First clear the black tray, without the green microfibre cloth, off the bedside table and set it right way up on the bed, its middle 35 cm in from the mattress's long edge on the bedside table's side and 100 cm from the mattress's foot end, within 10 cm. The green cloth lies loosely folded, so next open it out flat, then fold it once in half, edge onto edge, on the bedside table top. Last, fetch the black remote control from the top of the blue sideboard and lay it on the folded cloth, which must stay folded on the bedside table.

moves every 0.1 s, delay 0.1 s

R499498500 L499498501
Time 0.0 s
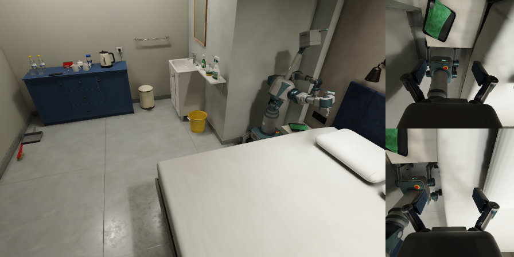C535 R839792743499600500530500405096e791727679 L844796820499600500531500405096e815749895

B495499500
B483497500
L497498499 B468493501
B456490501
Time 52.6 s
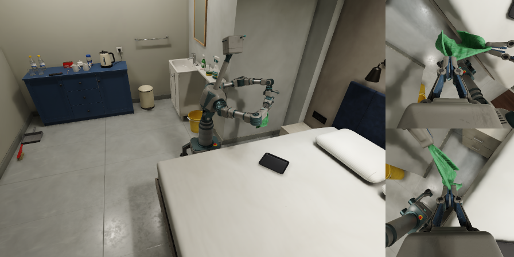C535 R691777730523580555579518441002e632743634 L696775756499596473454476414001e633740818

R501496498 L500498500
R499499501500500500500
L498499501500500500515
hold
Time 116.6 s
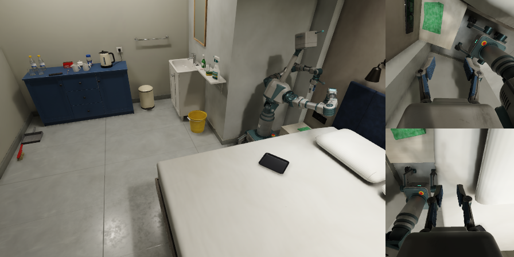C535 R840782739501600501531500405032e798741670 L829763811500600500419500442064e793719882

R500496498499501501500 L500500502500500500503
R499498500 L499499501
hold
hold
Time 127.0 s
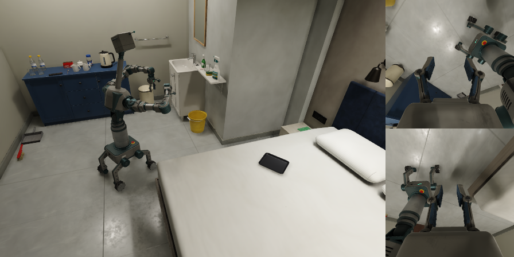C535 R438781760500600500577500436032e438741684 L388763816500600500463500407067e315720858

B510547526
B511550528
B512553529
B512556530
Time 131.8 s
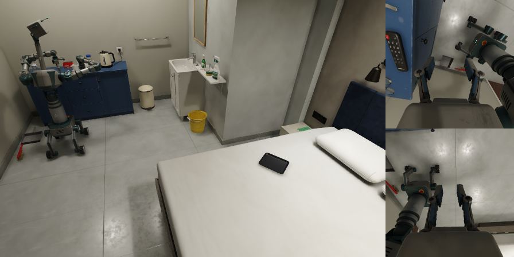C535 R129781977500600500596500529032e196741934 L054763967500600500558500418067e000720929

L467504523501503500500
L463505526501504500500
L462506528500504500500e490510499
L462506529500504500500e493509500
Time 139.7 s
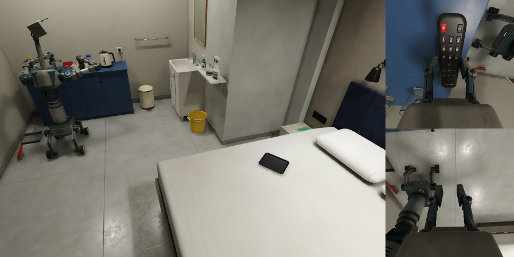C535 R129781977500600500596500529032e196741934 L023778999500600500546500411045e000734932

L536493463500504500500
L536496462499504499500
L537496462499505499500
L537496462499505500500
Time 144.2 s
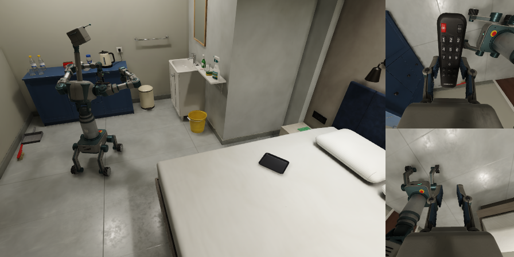C535 R298781872500600500600500496032e347741811 L226775887500600500501500400045e144728877

B504493495
B506488492
B509484489
B511480486
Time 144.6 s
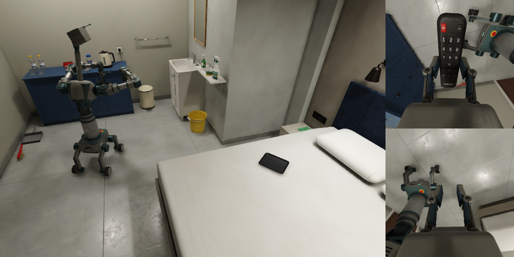C535 R304781872501600500600499494032e353741809 L232775889500600500499500400045e153727881

B512476484
B514473481
B517470478
B518466475
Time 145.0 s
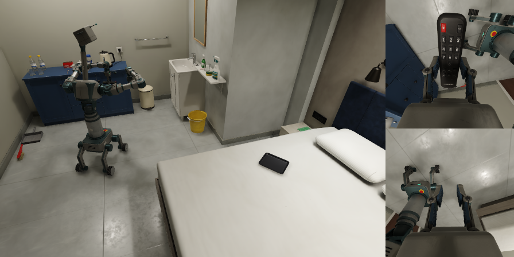C535 R322781872501600500599499488032e367741806 L252775892500600500493500400045e171727889

B520462472
B522459470
B523456468
B524452465
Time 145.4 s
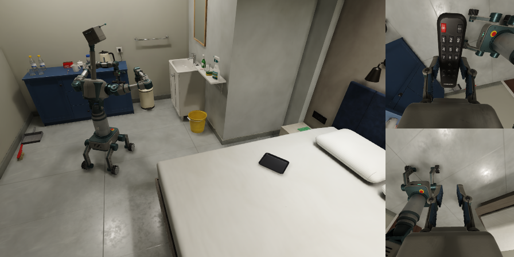C535 R349781869501600500598499479032e388741799 L281775896500600500484500401045e201727900

B526449463
B527447462
B529444460
B530442458
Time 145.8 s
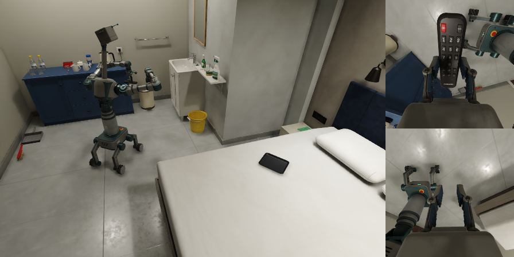C535 R384781861500600500595499468032e414741788 L319775896500600500473500404045e240727909

B530440457
B530439456
B532437455
B533436454
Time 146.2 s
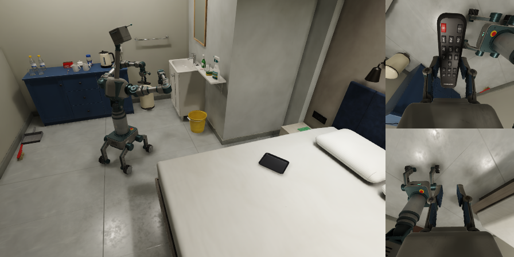C535 R423781847500600500589500455032e442741770 L363775891500600500460500408045e286727915

B533434453
B533434453
B533433452
B533433452
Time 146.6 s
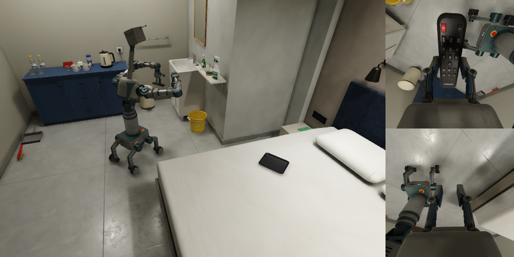C535 R462781827500600500582500443032e470741748 L409775879500600500447500415045e337727913

B533434452
B533434452
B533435453
B532436454
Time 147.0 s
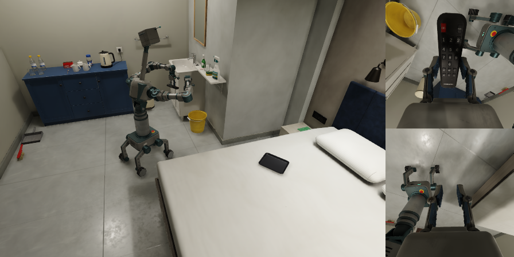C535 R498781801500600500573500431032e494741722 L453775860500600500435500424045e386727905

B532437455
B531438456
B530439457
B529441458
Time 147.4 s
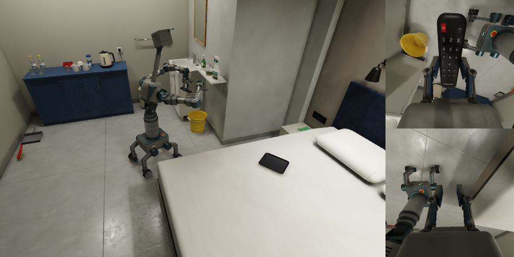C535 R528781772500600500563500422032e513741694 L491775837500600500425500433045e431727890

B529444459
B528447461
B526449463
B524452465
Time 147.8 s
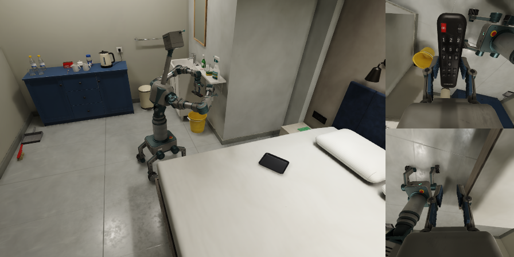C535 R550781744500600500553500415032e527741668 L522775812500600500418500443045e469727873

B523455467
B522458470
B520461472
B518465475
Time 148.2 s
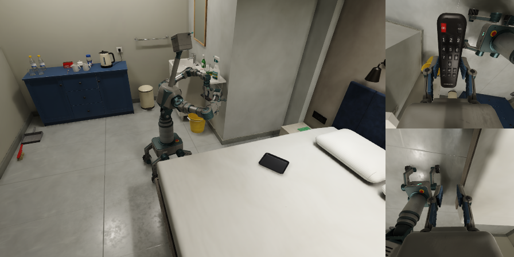C535 R566781719500600500545500411032e535741646 L544775790500600500413500451045e496727856

B517469477
B515473480
B513476483
B511480485
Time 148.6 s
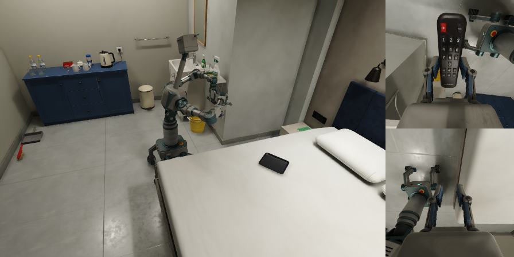C535 R574781702500600500539500408032e540741632 L557775774500600500410500456045e514727843

B509484488
B506488491
B504492494
hold
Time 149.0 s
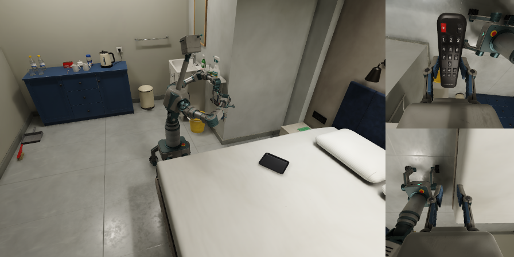C535 R578781694500600500536500407032e541741625 L563775767500600500409500459045e522727837

L498498501
hold
hold
hold
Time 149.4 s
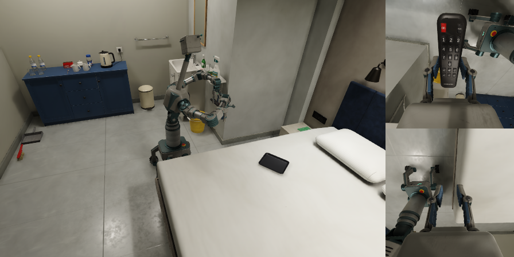C535 R578781695500600499536499407032e541741625 L563775767500600500409500459045e522727837

hold
B501498500
B505490499
B512477497
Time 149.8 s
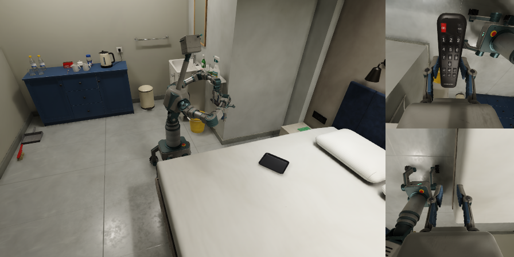C535 R579781694500600499536499407032e542741623 L564775766500600500409500459045e523727835

B519464495
B523455494
B525452493
B524454493
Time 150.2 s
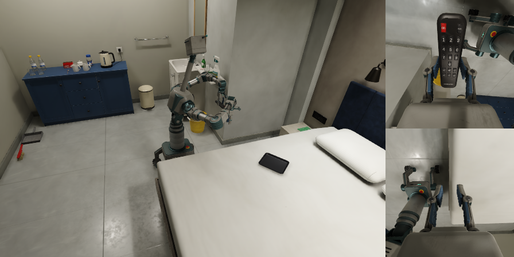C535 R591781680500600499535499406032e550741612 L577775752500600500408500461045e536727824

B520462495
B514474496
B507488498
B504498499
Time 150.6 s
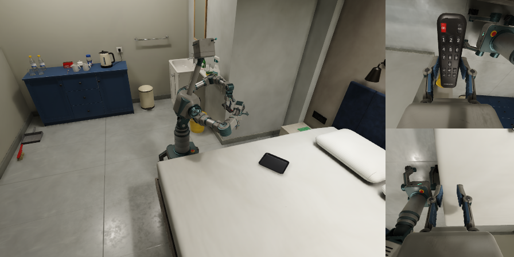C535 R604782664499600500533501406032e564741597 L591775736500600501407500462045e551727810

B505502500
B510501500
B515500500
B520498500
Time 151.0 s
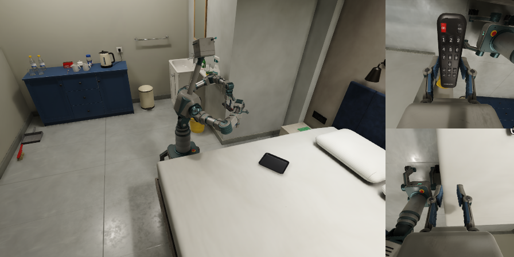C535 R606781669500600499533499406032e568740600 L593775742500600500408500462045e555728812

B525498500
B529499500
B534501500
B538501501
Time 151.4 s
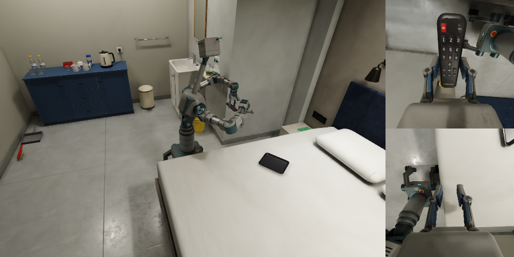C535 R619781671500600500533500406032e579741602 L606775743500600501407500462045e567727814

B542502501
B546502500
B550501500
B554500500
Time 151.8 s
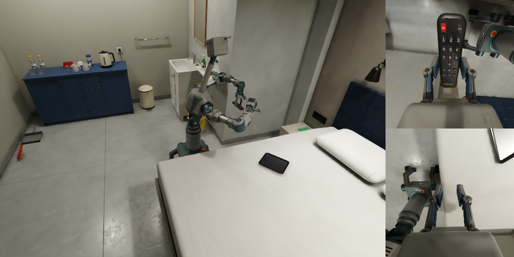C535 R637781678500600499533499406032e598741609 L625775751500600500408500462045e586727822

B557500500
B560501500
B563501500
B565501500
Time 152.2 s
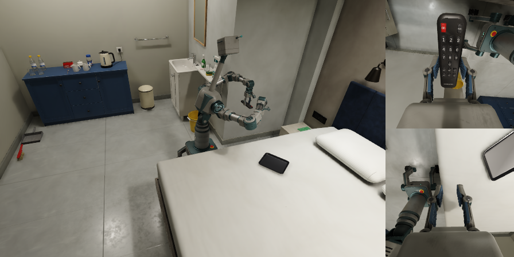C535 R662781686500600500533500406032e623741618 L650775759500600500408500462045e611727830

B567501501
B569501501
B571501500
B572501500
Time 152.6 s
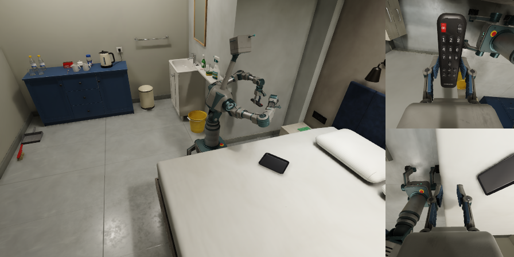C535 R691781697500600500534500406032e652741628 L678775769500600500408500462045e639727840

B573501500
B574501500
B574501500
B574501501
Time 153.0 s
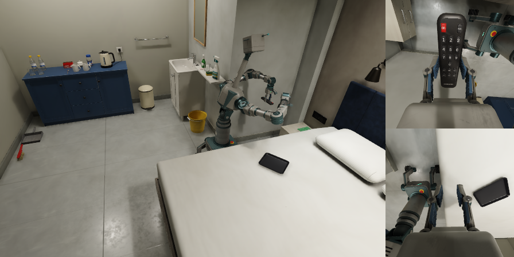C535 R722781707500600500534500406032e683741638 L709775780500600500408500462045e670727851

B573501501
B573501500
B572501500
B571501500
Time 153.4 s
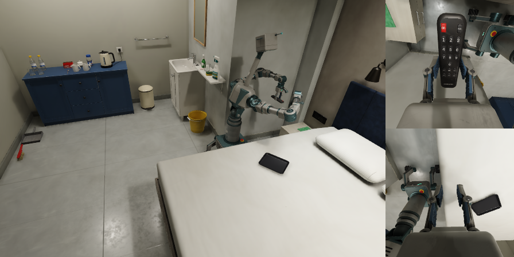C535 R752781718500600500534500406032e713741649 L739775791500600500408500462045e700727861

B570501500
B568501501
B565501501
B562501500
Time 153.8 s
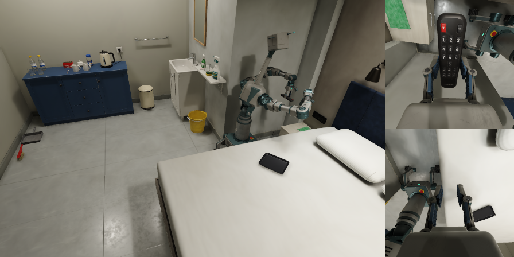C535 R781781728500600499534500406032e742741659 L768775801500600500408500462045e728727871

B559501500
B557501500
B553501500
B550501500
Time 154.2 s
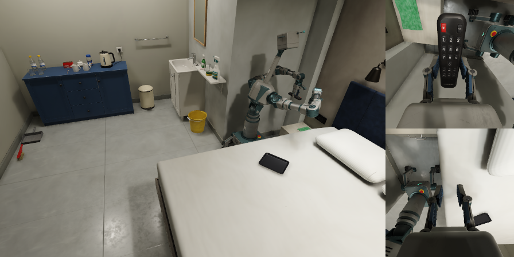C535 R805781736500600499534500406032e766741668 L792775809500600500408500462045e752727880

B546501500
B542500500
B538500501
B534501501
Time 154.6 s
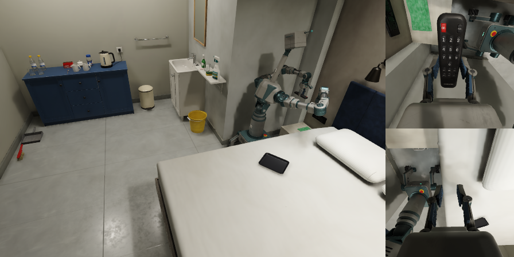C535 R823781743500600499534500406032e784741674 L810775815500600500408500461045e770727886

B529501500
B524500500
B520500500
B515500500
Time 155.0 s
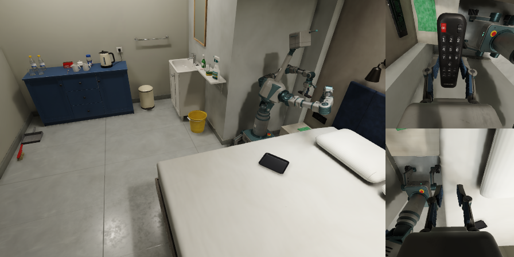C535 R833781747500600499534500406032e794741678 L820775819500600500408500461045e780727890

B510500500
B505500500
hold
hold
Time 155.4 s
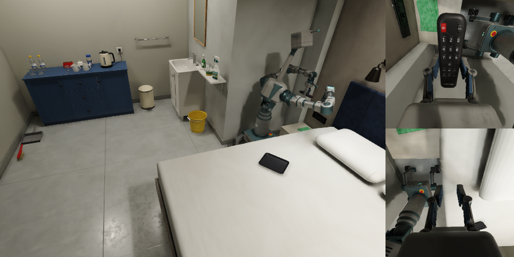C535 R836781747500600500534500406032e797741679 L823775820500600500408500461045e783727891

hold
hold
L499499501
R499503501e505512502 L499504501e506517499
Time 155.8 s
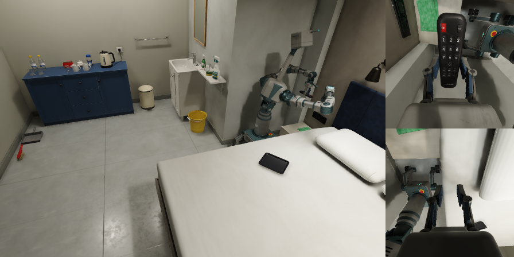C535 R836781747500600500534500406032e797741679 L823775820500600500408500461045e783727891

R499511501e509526502 L499512500500500501500e513537500
R501520501499500501500e510537502 L500521501e516549500
R501524500e510539502 L501525501e516551499
R499526500e508538501 L499526500500500500500e514548499
